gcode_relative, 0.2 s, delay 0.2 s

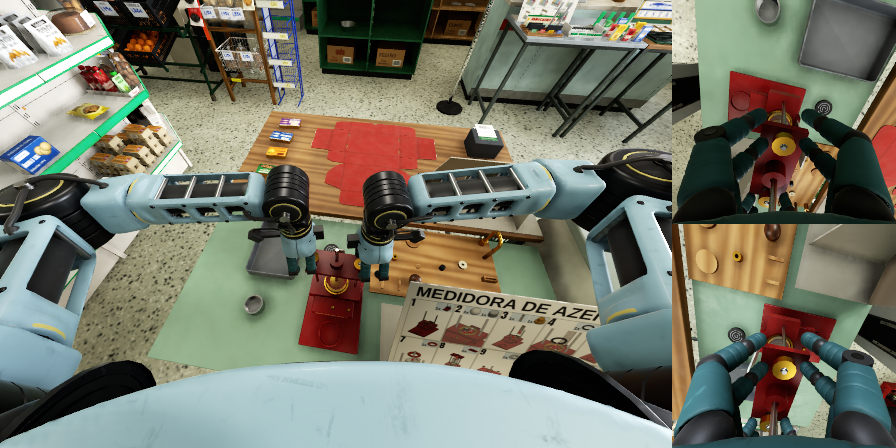R 329 -80 252, -1 0 -100, -100 -5 1, 35, tips 18 -26 131, 19 25 131, -19 26 131, -19 -26 131. L 346 66 252, 0 0 -100, 100 5 0, 35, tips 19 26 131, 19 -25 131, -19 -26 131, -19 26 131. Base. Camera 124 -2 729, 55 -1 -84, -2 -100 0

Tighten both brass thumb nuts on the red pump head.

T1 G91 G1 X4.8 Y5.3 Z-0.2 A0.0 B0.3 C20.9 S35.2
T2 G91 G1 X-4.7 Y-5.4 Z-0.7 A0.1 B0.5 C21.0 S35.4
